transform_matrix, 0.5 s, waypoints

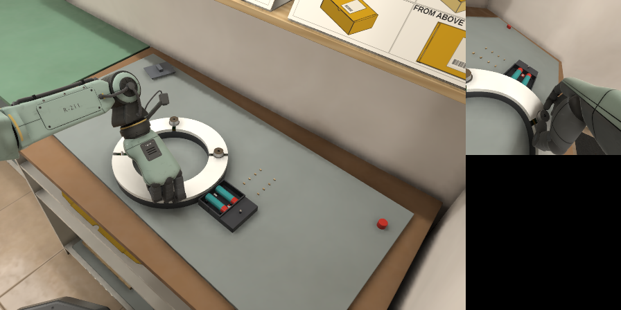R 481 -86 809, -1 1 -100, -14 -99 0, 15, tips 22 32 129, 23 80 131, 8 52 89, -13 48 79. Base. Camera 168 -549 1510, 53 45 -72, 68 -73 5
matrix: 0.990 -0.143 -0.007 0.481 -0.143 -0.990 0.006 -0.086 -0.008 -0.005 -1.000 0.809; gripper: 0.015; thumb: 0.022 0.032 0.129; index: 0.023 0.080 0.131; middle: 0.008 0.052 0.089; ring: -0.013 0.048 0.079
base: 0.000 0.000 0.000

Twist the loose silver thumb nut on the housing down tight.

matrix: 0.860 0.510 0.002 0.482 0.510 -0.860 0.000 -0.089 0.001 0.001 -1.000 0.808; gripper: 0.016; ring: -0.013 0.048 0.080
